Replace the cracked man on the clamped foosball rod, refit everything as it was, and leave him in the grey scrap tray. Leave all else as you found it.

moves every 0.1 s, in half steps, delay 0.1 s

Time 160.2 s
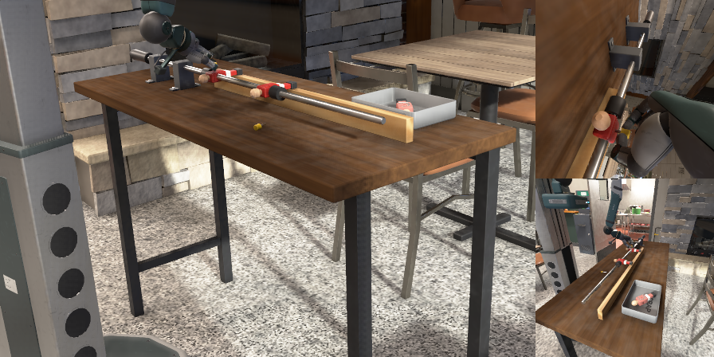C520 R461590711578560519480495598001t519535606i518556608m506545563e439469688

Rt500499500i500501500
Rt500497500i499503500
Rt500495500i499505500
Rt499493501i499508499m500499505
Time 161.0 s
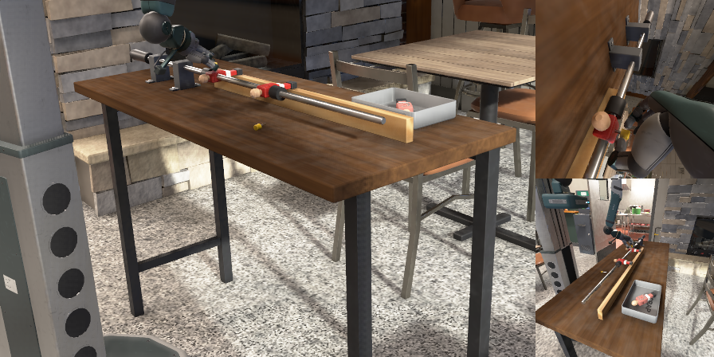C520 R461589711578560519480495598011t518529607i517565607m506544570e439469689

R500464500502504507500t500505500i500495501m500500504
R502468501504512520500
R502484501504518533500i500495500
R504494501507526544500i501494500
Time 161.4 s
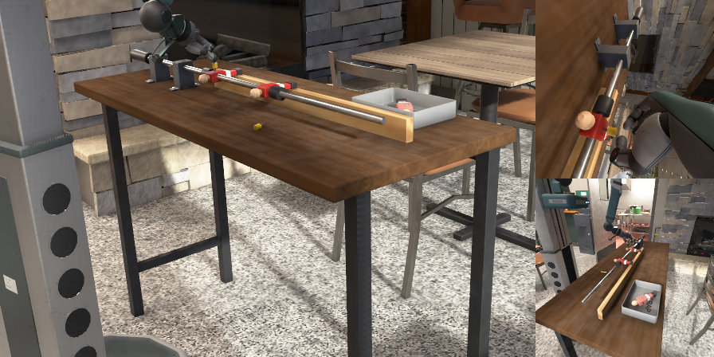C520 R461584711570570515488491599004t518533607i518561608m506544574e439460687

R504498499507532549500t500501500i501494500
R504498499508538553500t500502500i501495500
R502498501508540553500t500503500i501494499
R504496501507542551500t500503500
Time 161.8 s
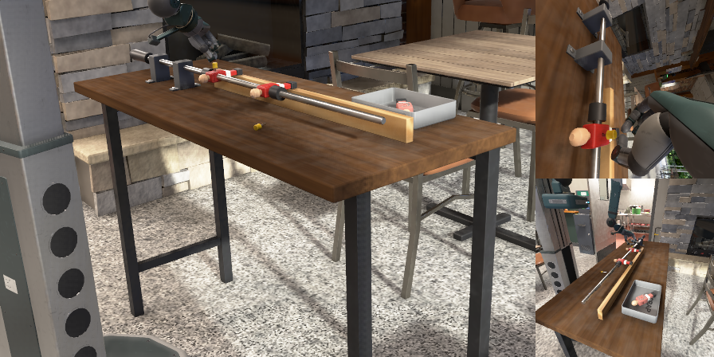C520 R461585711543590505518486597000t518535607i519554608m506544574e440451684

R504498501505542548500t500503500
R504498499505542544500t500503500
R503500499504540539500t500504500
R503500499504534533500t500505499
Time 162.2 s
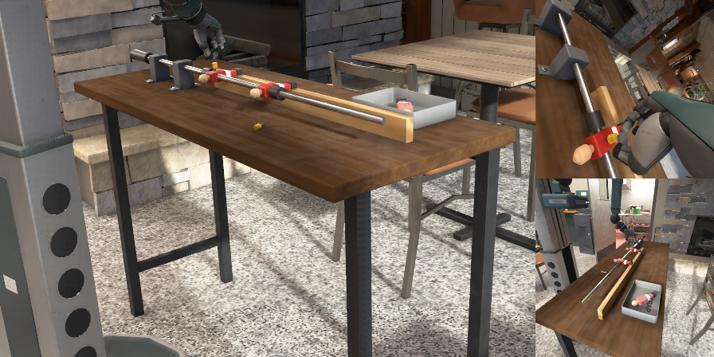C520 R460585711513599500549493587000t518539607i519552608m506544574e440446681

R503502499502528526500t500501499
R503506499501518515500t500502498i500497499m500500499
R502512501499508508500m500500497
R500518500
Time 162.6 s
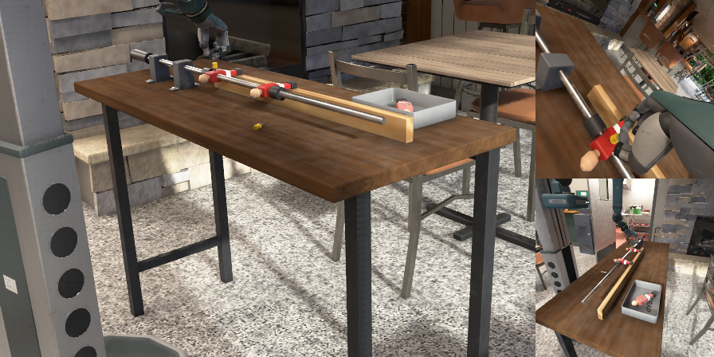C520 R460586711500600500562500579000t517540606i519551608m507544573e441446681

R500522500m500500497
R501522498m500500497
R501524498500500500500t501504498i501496498
R499530497t502509496i502492496m500500498
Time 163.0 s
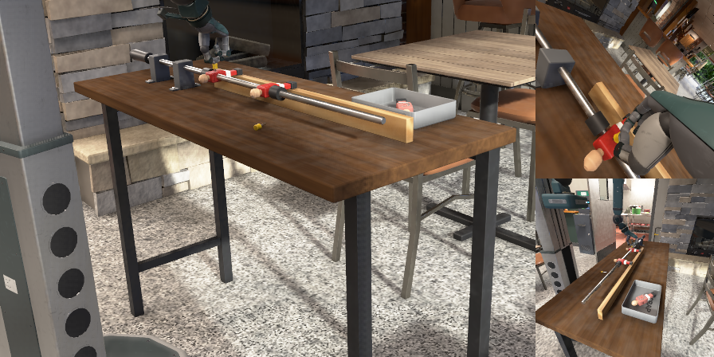C520 R460589711500600500562500578000t517539605i520550606m507544569e442448682

R499534497500500500500t502514493i502488493m500500497
R500526500m500500497
R499520497m500500497
Rm500500497
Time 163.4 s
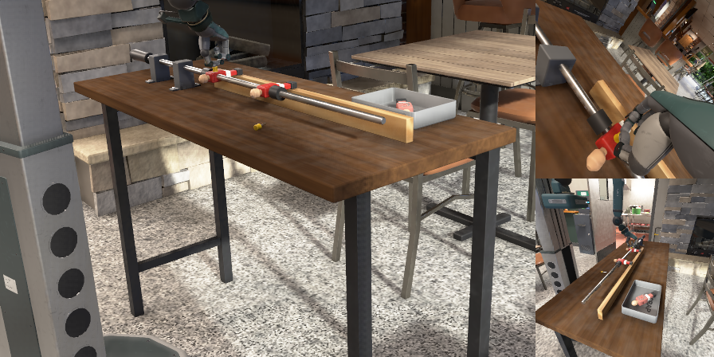C520 R460591711500600501562499578000t517540604i520550605m507544566e442450682

hold
R499516497m500501498
R499498497
R500476494502504501500
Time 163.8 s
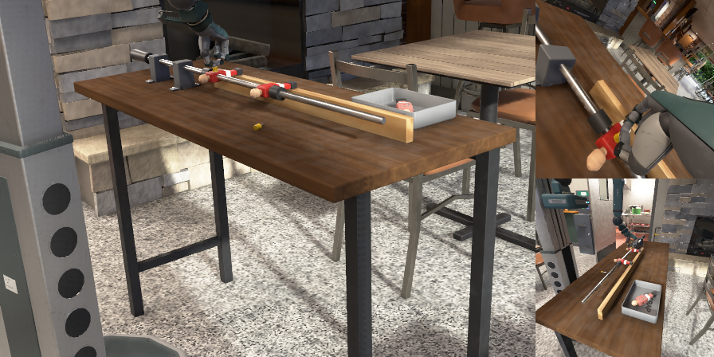C520 R460590711500600500562500578000t517540605i520550606m507545563e442450682

R506464481508514502500t502507496i501495496m500499502
R511464466513524504500t501496501i499507500m500500506
R516474444518536508500t500488501i497516501m500498508
R522482425520544509500t500487502i496516502m500499508
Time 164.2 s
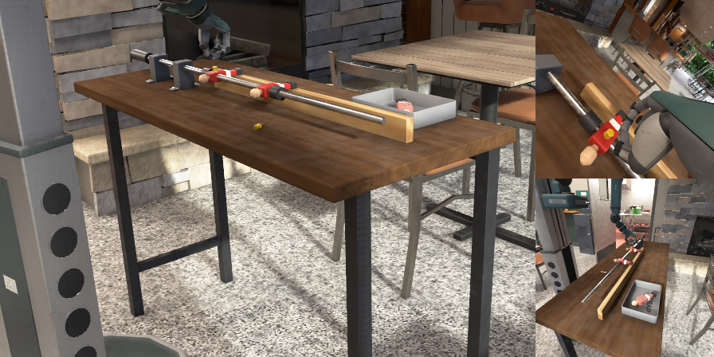C520 R461584704497600509574496567000t518537606i520556607m507544569e444445678

R528488408523548507500
R532496397522550505500t500496500i499504500m499500503
R531500392522550505500
R531502392522552505500
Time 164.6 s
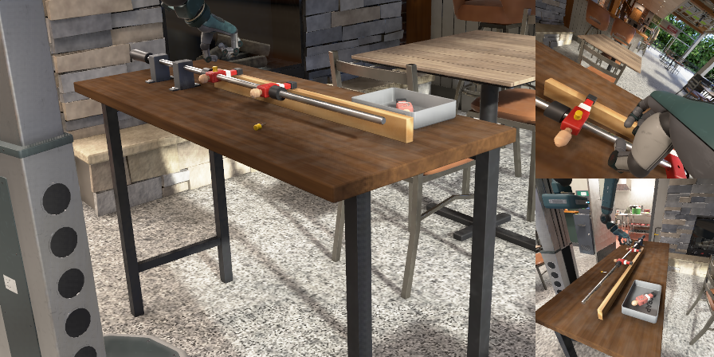C520 R467582685498597526593492536012t518528607i517567608m506543574e455448668

R530502394522552505500
R528504395522552503500
R528504395521550500500
R527504397521550500500
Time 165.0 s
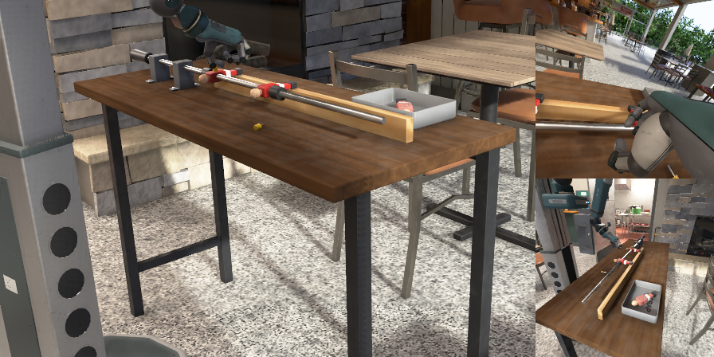C520 R473582665508591540600492498012t518528606i517567608m506543574e466454653

R527502397521552499500
R527502397524552497500
R525506399523552495500
R524514401523550495500
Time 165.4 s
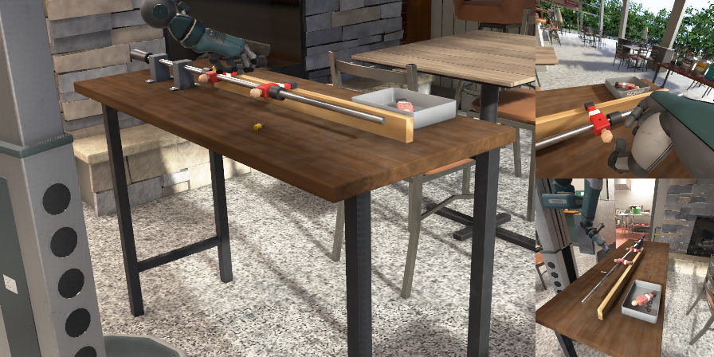C520 R479582645526583549592494461012t518528606i517567608m506543574e474462635

R523542409521546494500
R519572422521540494500
R512588445516530495500
R507588466510518495500
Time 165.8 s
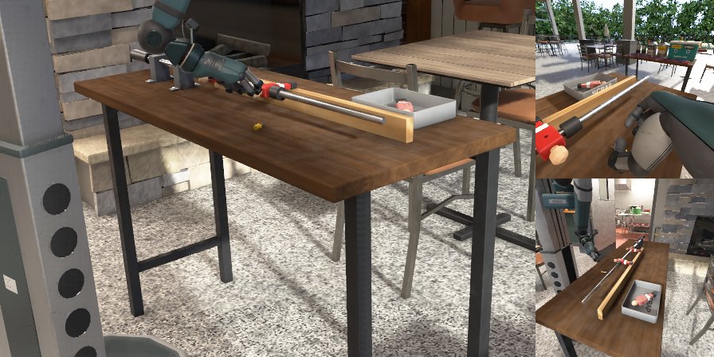C520 R484595630543574551577499436012t518528606i517567608m506543574e476479621

R502572480505510497500
R501554485504508499500
R501528490
R501510496
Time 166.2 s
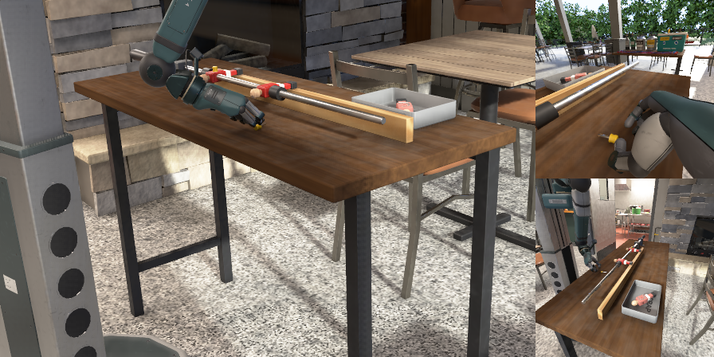C520 R484606627547572551573500432012t518528606i517567608m506543574e475491618

hold
hold
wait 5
R508504507501498498500
R516510516503496499500
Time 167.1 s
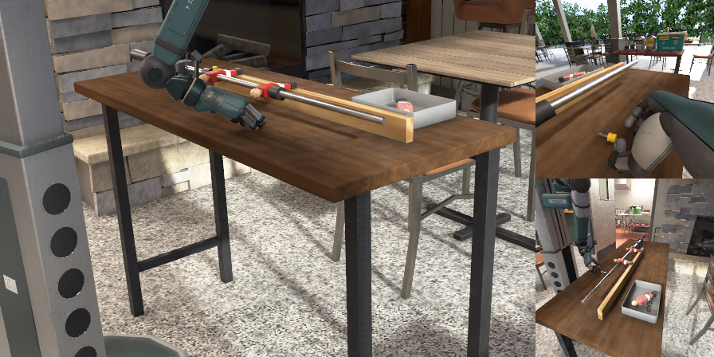C520 R484606627547572551573500432012t518528606i517567608m506543574e475491618

R515516518503496499500
R511516512
R506516508500498500500
R506514506500498500500
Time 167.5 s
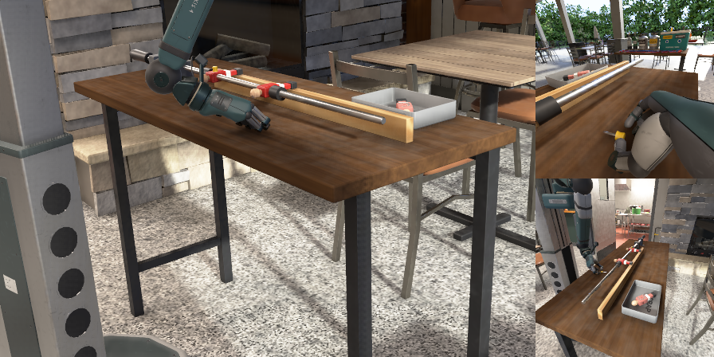C520 R487609630547571553575500434012t518528606i517567608m506543574e474493620

hold
hold
R500502500t500505500i500495500
hold
